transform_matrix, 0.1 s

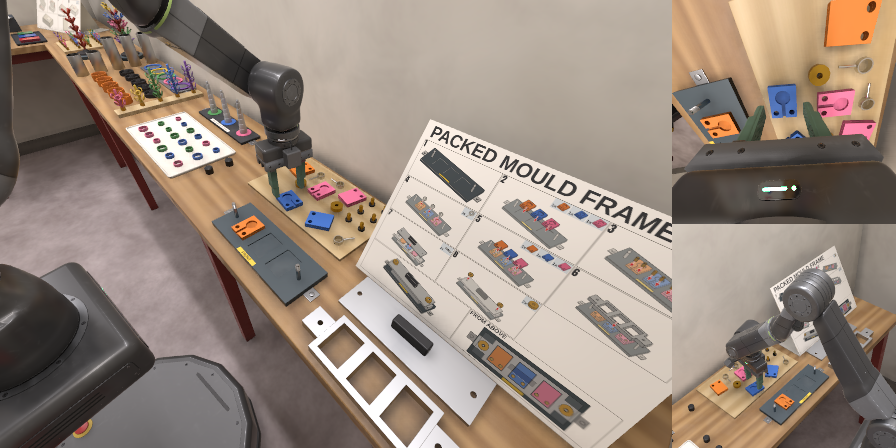R 567 -42 54, 0 0 -100, 96 -28 0, 54. Camera 193 -479 482, 57 44 -69, 63 -78 2
matrix: 0.283 0.959 -0.005 0.567 0.959 -0.283 0.000 -0.042 -0.001 -0.004 -1.000 0.054; gripper: 0.054

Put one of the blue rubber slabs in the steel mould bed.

matrix: 0.285 0.959 -0.004 0.567 0.959 -0.285 0.000 -0.042 -0.001 -0.004 -1.000 0.050
